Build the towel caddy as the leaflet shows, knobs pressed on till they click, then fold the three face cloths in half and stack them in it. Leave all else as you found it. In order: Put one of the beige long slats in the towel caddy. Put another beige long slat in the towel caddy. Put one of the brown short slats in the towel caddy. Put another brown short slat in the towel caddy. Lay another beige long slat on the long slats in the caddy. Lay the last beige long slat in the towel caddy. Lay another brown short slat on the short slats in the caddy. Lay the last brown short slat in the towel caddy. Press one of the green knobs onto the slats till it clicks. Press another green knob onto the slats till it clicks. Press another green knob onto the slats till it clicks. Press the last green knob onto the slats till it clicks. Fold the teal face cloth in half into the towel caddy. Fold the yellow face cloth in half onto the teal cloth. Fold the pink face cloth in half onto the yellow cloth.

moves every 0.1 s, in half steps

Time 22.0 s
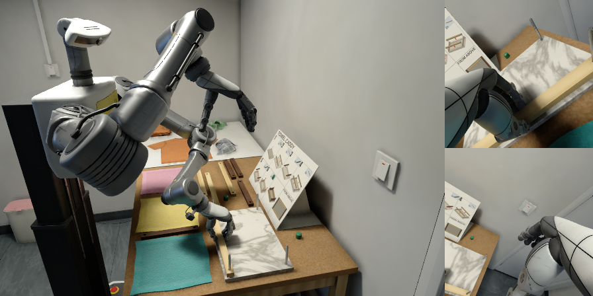C523 R500563435500600500600500503104t509490633i525612635m507613635r489613631e450547359 L494682473501600504401502486019t515468634i525433635m506433634r488435631e474617555

Lt500501500i500499500m500499500r500499500
L498498501
Lt500500499i500499500m500499500r500498500
Lt500500499i500499500m500499500r500498500
Lt499504500i500496500m500495500r500495500
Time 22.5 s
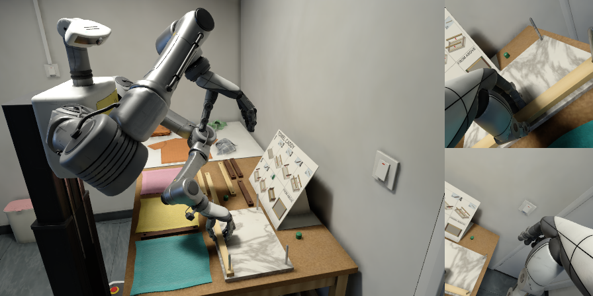C523 R500563435500600500600500503104t509490633i525612635m507613635r489613631e450547359 L494682473501600504401502486023t515471633i525431636m507432635r488433631e474617555

Lm500496499r500496500
Lt500502501i500496500m500497500r500496500
Lm500499501r500495500
Lm500499501
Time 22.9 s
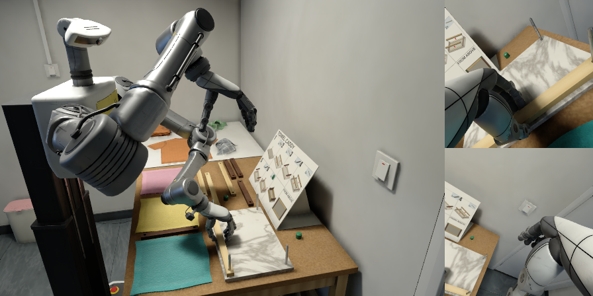C523 R500563435500600500600500503104t509490633i525612635m507613635r489613631e450547359 L494682473501600504401502486031t515474634i525427635m507427635r488428631e474617555

Lm500499501
hold
Lm500499500
hold
L499490503
L499478503
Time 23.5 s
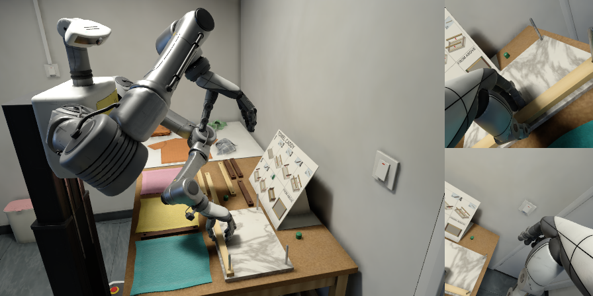C523 R500563435500600500600500503104t509490633i525612635m507613635r489613631e450547359 L494682473501600504401502486031t515473634i525426635m507426635r488425631e474617555

L498464501
L496450501e515478499
L497436503e520470502
L499422503e520466503
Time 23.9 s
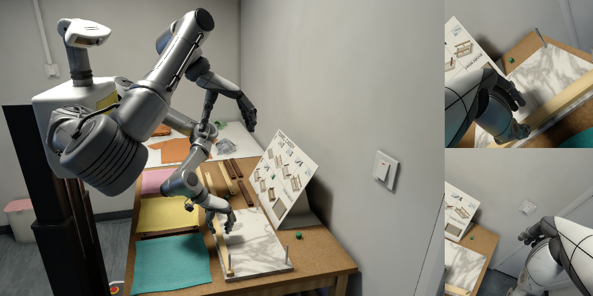C523 R500563435500600500600500503104t509490633i525612635m507613635r489613631e450548359 L493672473502600503401502486031t515473634i525426635m507426635r488425631e477613555

L498420518e517468517
L494424538e518462534
L490442563500498500500e525440553
L488464581e528422567
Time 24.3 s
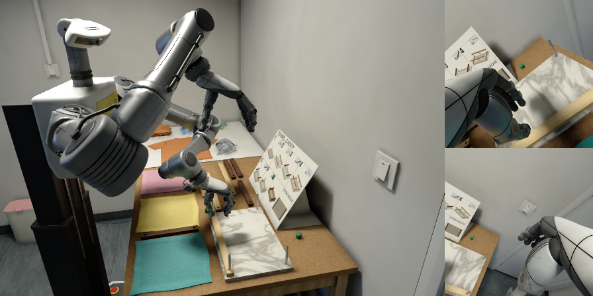C523 R500563435500600500600500503104t509490633i525612635m507613635r489613631e450547359 L493659478502600503401502486031t515473634i525426635m507426635r488425631e481604562

L488482591499498503500e513438580
L487494596499498503500e497466588
L487498596e484484594
L487498596500498500500e478488595
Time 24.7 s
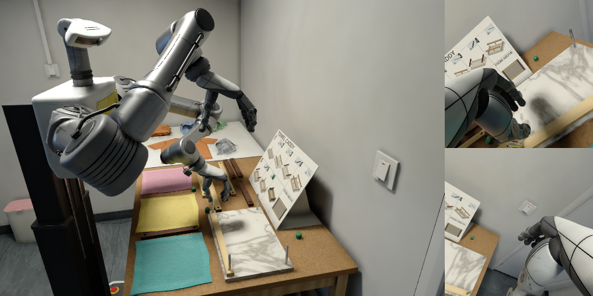C523 R500563435500600500600500503104t509490633i525612635m507613635r489613631e449548359 L491655498501600502401501484031t515473634i525426635m507426635r488425631e482596580

L487498596e472484595
L487498596499498503500e465482595
L487498596e459478595
L486498594498498501500e455476594
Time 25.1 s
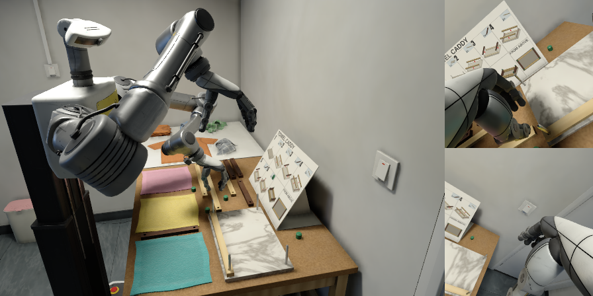C523 R500563435500600500600500503104t509490633i525612635m507613635r489613631e449548359 L488655518500600501401500483031t515473634i525426635m507426635r488425631e475592600

L488498593e448474593
L487504596500496500500e435488593
L489508595
L490518593
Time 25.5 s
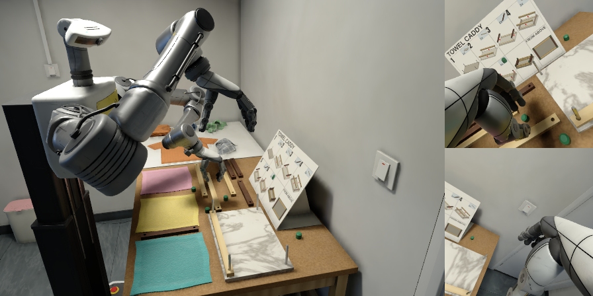C523 R500563435500600500600500503104t509490633i525612635m507613635r489613631e449548359 L486655535500600500402500482031t515473634i525426635m507426635r488425631e462589619

L493526589
L493534587
L493542583e433478557
L496550578
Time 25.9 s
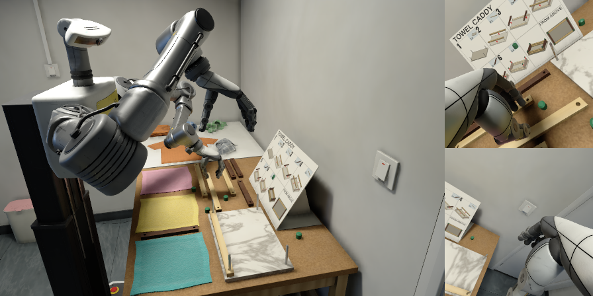C523 R500563435500600500600500503104t509490633i525612635m507613635r489613631e449548359 L485661553500600500402500481031t515473634i525426635m507426635r488425631e447585633

L497556565500500500500
L496562550
L496560531
L498552518e493522498
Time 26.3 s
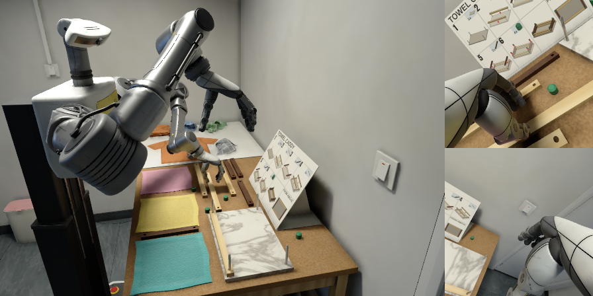C523 R500563435500600500600500503104t509490633i525612635m507613635r489613631e449548359 L485675566500600500402500482031t515473634i525426635m507426635r488425631e438587638

L498540507e502518495
L498528501
L497518499
hold
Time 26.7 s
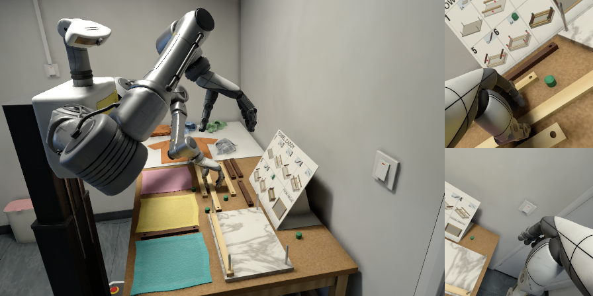C523 R500563435500600500600500503104t509490633i525612635m507613635r489613631e449548359 L485682567500600500402500482031t515473634i525426635m507426635r488425631e438590637

hold
hold
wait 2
L499498498
hold
